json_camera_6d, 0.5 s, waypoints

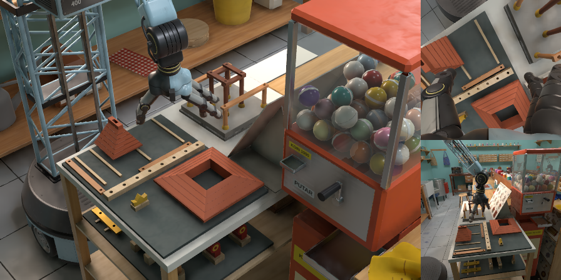R -105 -70 1825, 0 65 76, 99 -11 9, 151, tips 0 -88 176, 30 124 158, 0 86 178, -30 124 157. Camera 2041, -2 -79 -62
{"arm": {"position": [-0.105, -0.070, 1.825], "rotation": [-0.143, -0.755, 0.639, 0.990, -0.109, 0.093], "gripper": 0.151, "thumb": [0.000, -0.088, 0.176], "index": [0.030, 0.124, 0.158], "middle": [0.000, 0.086, 0.178], "ring": [-0.030, 0.124, 0.157]}}

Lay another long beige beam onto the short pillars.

{"arm": {"position": [-0.122, -0.009, 1.816], "rotation": [-0.586, -0.721, 0.369, 0.787, -0.399, 0.469], "gripper": 0.151, "thumb": [0.000, -0.088, 0.176], "index": [0.030, 0.125, 0.157], "middle": [0.000, 0.086, 0.178], "ring": [-0.030, 0.124, 0.157]}}
